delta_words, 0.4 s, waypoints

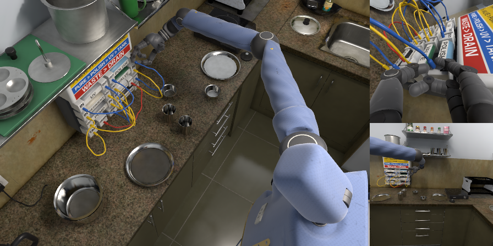R -248 1169 1160, -75 41 -51, -50 -87 4, 0, tips 0 -16 167, 15 16 176, -15 -25 119. Base. Camera 1502, 0 83 55, 100 0 0

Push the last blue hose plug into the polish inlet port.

R left 1 tipaway 0 open 4t500498502i500526503m500499500 B500500500
